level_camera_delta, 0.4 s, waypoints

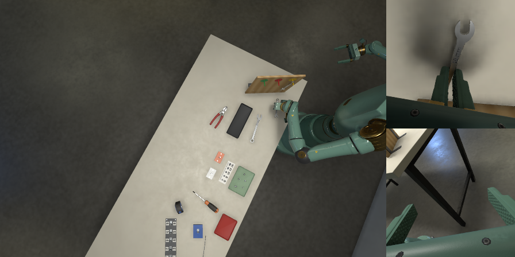R 1060 1422 760, -91 42 -5, 5 23 97, 110. L 590 1401 369, 2 97 26, -99 -1 12, 8. Base. Camera 1434, 1 99 15, 100 -1 0

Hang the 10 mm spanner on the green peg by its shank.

R500500500 L499458482501500500492
